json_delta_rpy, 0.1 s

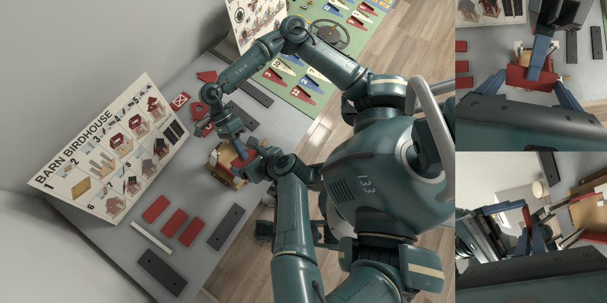R 385 -10 194, -66 55 -51, 39 -34 -86, 7. L 370 3 193, 39 -33 -86, -65 -76 1, 98. Base. Camera 443 249 819, -1 -38 -92, -97 -21 10

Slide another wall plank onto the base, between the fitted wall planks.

{"right": {"grip": 0.00}, "left": {"grip": 1.00}}
